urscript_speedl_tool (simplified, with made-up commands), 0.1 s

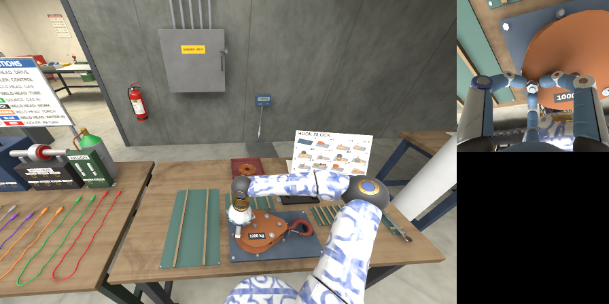R 45 677 374, 0 100 0, 78 0 -62, 25, tips 0 -20 133, 18 10 132, -18 10 132. Base. Camera 744, 0 60 80, 100 0 0

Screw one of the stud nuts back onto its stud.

speedl(in_tool([0.000, 0.000, 0.000, 0.00, 0.00, 0.00]), a=5)
rq_move(217)
set_thumb([0.000, 0.030, -0.001])
set_index([-0.019, -0.008, 0.004])
set_middle([0.018, -0.017, 0.001])
set_base([0.000, 0.000, 0.00])
